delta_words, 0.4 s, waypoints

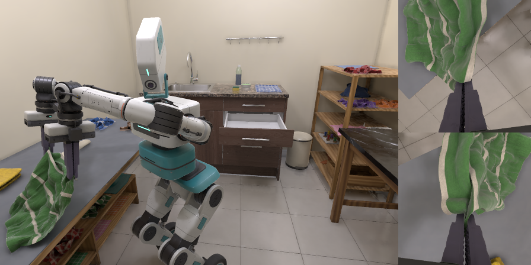R -579 380 816, -13 98 -12, -66 -18 -73, 4. L -411 379 661, -12 99 -11, 66 16 73, 3. Base. Camera 1351, -1 35 94, 100 2 0

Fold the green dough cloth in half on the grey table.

R right 12 up 6 away 6 cw 2 tipright 1 close 2 L right 10 up 6 near 2 tipnear 1 cw 2 close 2 B500500500
